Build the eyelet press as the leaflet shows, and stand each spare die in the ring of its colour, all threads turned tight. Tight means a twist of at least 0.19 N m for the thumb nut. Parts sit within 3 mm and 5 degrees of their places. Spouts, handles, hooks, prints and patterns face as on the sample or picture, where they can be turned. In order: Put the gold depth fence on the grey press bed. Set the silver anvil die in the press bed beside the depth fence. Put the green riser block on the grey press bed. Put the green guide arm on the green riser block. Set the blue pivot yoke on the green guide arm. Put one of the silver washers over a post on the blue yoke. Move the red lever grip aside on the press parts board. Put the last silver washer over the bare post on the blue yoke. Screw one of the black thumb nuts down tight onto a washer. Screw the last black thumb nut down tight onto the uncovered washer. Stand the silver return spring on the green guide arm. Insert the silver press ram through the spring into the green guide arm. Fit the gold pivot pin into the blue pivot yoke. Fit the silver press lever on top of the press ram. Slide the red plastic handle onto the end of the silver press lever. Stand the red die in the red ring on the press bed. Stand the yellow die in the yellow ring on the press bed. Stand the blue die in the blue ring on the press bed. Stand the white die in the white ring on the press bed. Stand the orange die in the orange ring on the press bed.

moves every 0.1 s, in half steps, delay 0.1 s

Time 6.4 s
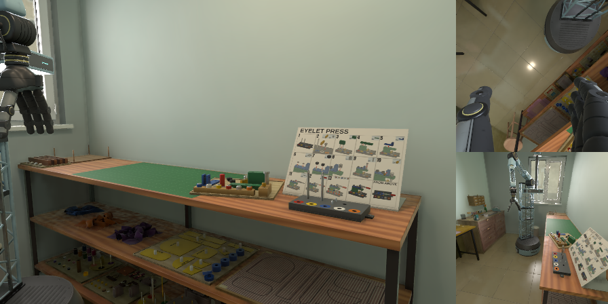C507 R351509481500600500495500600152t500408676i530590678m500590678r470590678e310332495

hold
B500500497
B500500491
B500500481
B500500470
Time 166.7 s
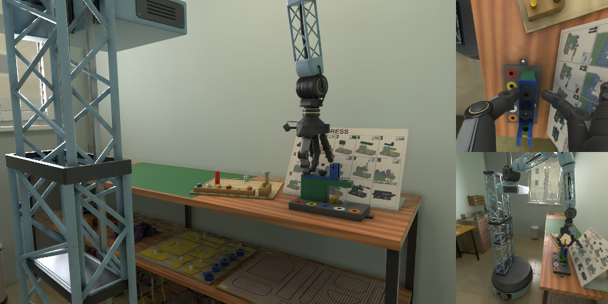C507 R570547528499600500559501581040t500465677i530625657m500528678r470625657e542368507

R459500503t500506498
R459500455t500504499
R490498444t500501500
R527500463
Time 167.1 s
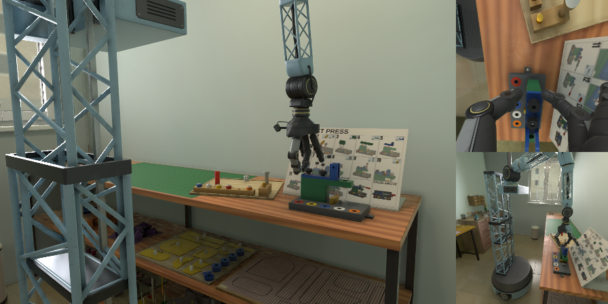C507 R562547525500600500559500581034t500470676i530625657m500528678r470625657e540365510

R545502479
R547502475m500498500
R541500495m500497500
R533498526m500497500
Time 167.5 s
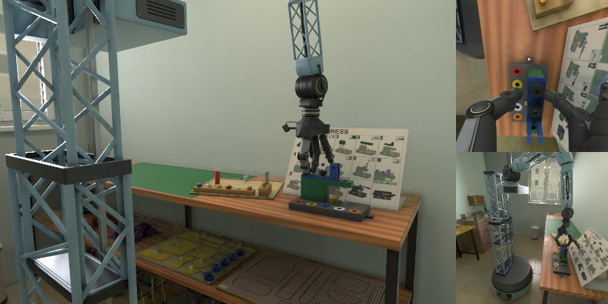C507 R571547522500600500559500581036t500470676i530625657m500529678r470625657e543367503

R503500545m500499500
R473500541
R461500540
R463500540
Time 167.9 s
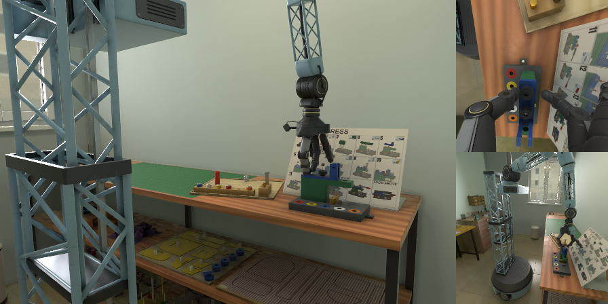C507 R569547529500600500559500581040t500465677i530625657m500528678r470625657e541368509

R459502503t500506499
R459500457
R490498444t500501500
R527498463
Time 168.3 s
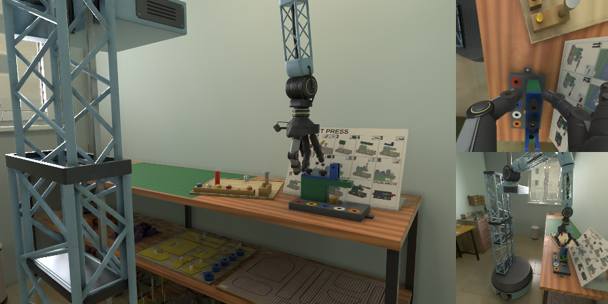C507 R562547525500600500559500581035t500470676i530625657m500528678r470625657e540366510

R545502477
R547502477
R541500497
R533498526m500497499
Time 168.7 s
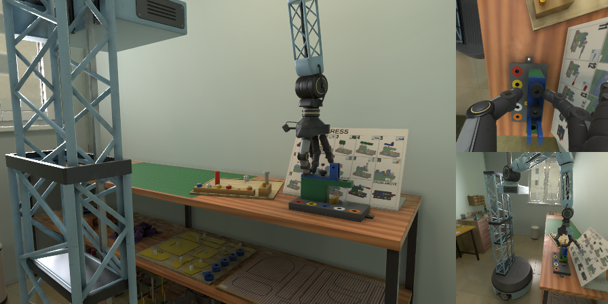C507 R571547522500600500559500581036t500470676i530625657m500529678r470625657e543367504

R503500543
R473500539
R461500540t500501499
R463500540m500501500
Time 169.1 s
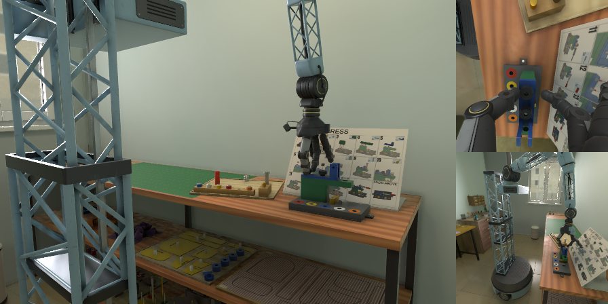C507 R569547529500600500559500581039t500465677i530625657m500528678r470625657e541368509

R459500503t500506498
R455500458t500504499
R469498452t500501500
hold
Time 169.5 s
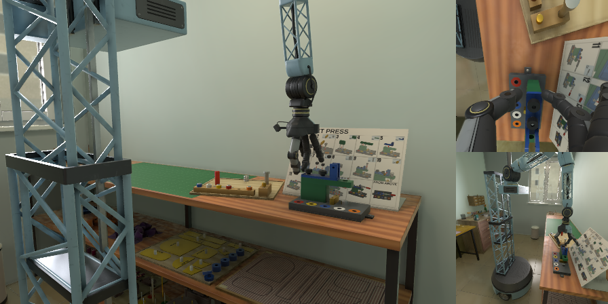C507 R561547527500600500559500581035t500470675i530625657m500529678r470625657e539366511

hold
hold
R519500490
R538500482
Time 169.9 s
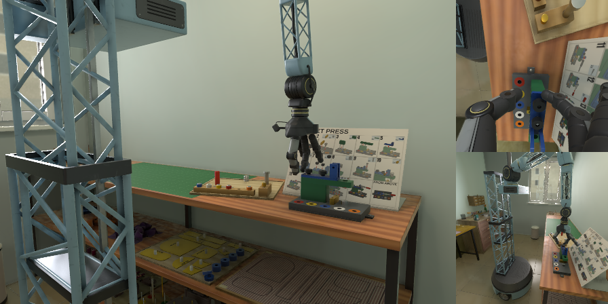C507 R562547525500600500559500581036t500469676i530625657m500529678r470625657e540365510

R547500477
R547500475m500498500
R541500497
R531500528m500496500
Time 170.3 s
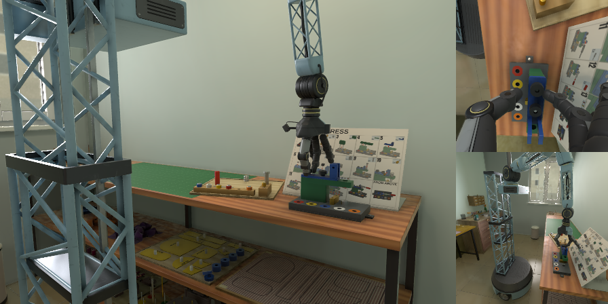C507 R571548521500600500559500581037t500469676i530625657m500530678r470625657e543367504

R503500543m500499500
R473500539
R461498540
R463500540
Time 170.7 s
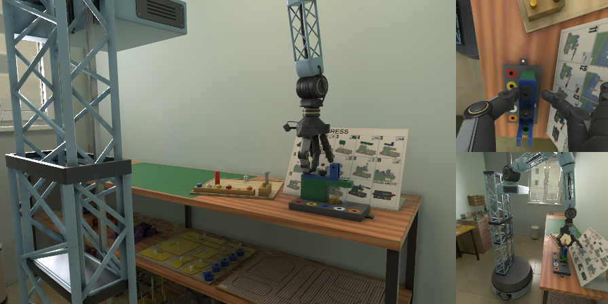C507 R569547529500600500559500581040t500465677i530625657m500528678r470625657e541368509

R459500503t500506499
R459500457
R490498446t500501500
R527500463
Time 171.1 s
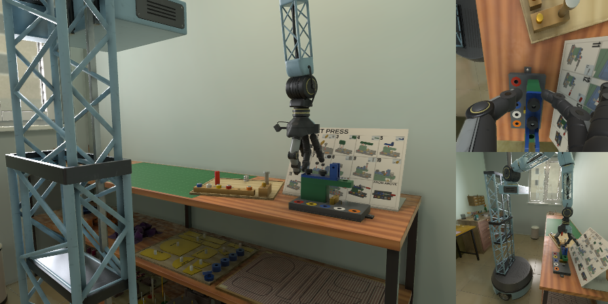C507 R562547525500600500559500581035t500470676i530625657m500528678r470625657e540366510

R545502477
R545500477
R541500497m500496499
R533498526
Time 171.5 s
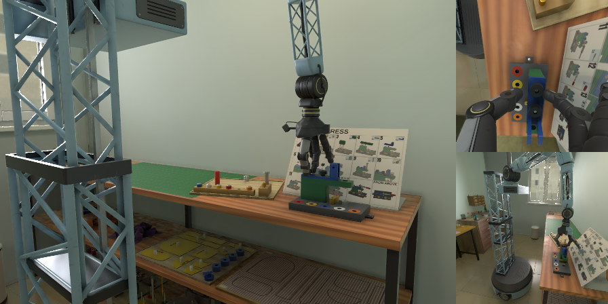C507 R570547522500600500559500581037t500470676i530625657m500530678r470625657e543367504

R503500543m500499500
R473500541
R461500542
R463500540
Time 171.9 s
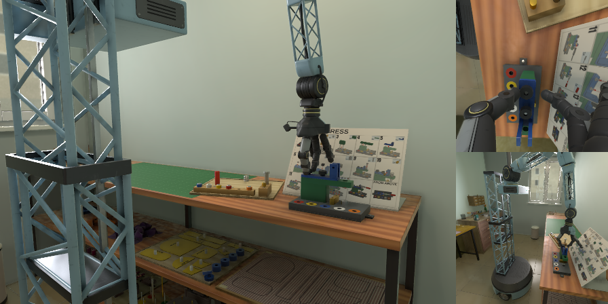C507 R569547529500600500559500581040t500464677i530625657m500528678r470625657e541368509

R457500503t500506499
R459500457
R490498446t500501500
R527500463
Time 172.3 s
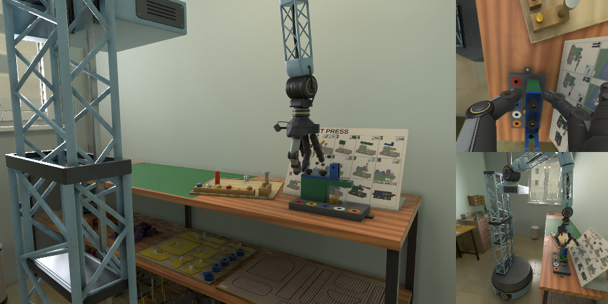C507 R562547525500600500558500581035t500470676i530625657m500528678r470625657e540366510

R545502477
R549500476
R545500493
R533500524m500498499
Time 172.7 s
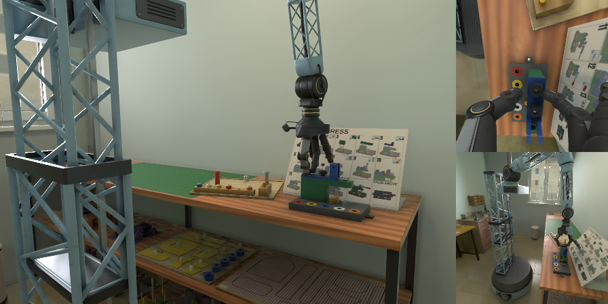C507 R572547522500600500559500581036t500469676i530625657m500529678r470625657e543367503

R503500543
R473500541
R459500541
R454500545t500504499
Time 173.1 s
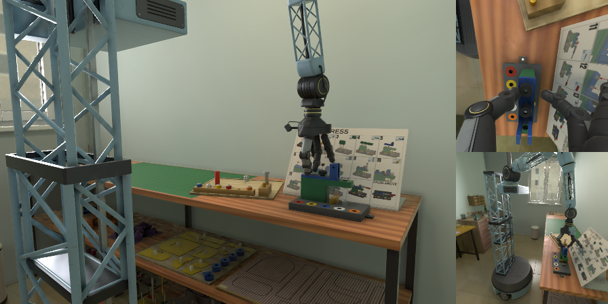C507 R571548527500600500558501581039t500465677i530625657m500528678r470625657e542368507

R455500509500500500500t500506498
R459500459
R493498443t500501499
R527498461
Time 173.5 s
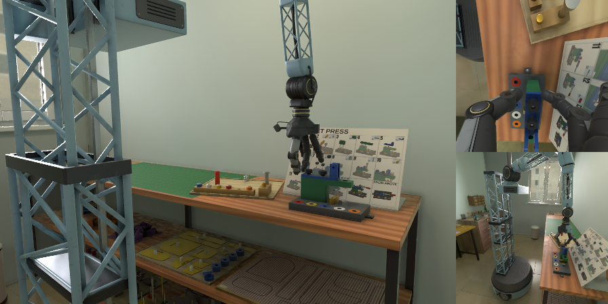C507 R563547525500600500558500581034t500470675i530625657m500528678r470625657e540366509

R543500477t500499500
R549502476
R545500495t500500501
R533500526
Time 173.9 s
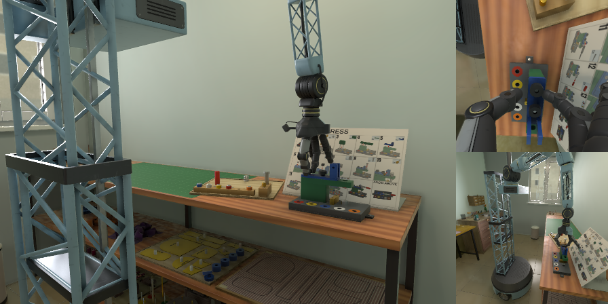C507 R570548522499600500558501581036t500469675i530625657m500529678r470625657e543367504

R503500543
R473500541
R459498539
R457500543t500504499
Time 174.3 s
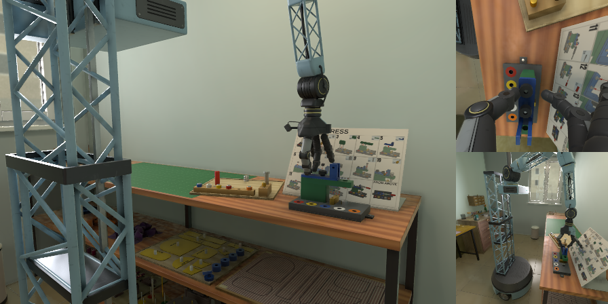C507 R571548528499600499558501581040t500465677i530625657m500529678r470625657e542368507

R455500507t500506498
R459500459
R492498445t500501499
R527498463
